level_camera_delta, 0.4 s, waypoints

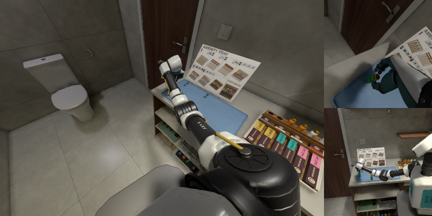R 110 494 700, 0 100 0, 40 0 92, 29, tips 15 25 125, 24 69 125, 7 69 126, -10 40 66, -22 39 59. Base. Head -32 47. Camera 579, 2 76 65, 100 -2 0

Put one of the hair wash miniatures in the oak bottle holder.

R500504500500500501499t501503500i499499500m499499500r500500500l500500500 B500500500
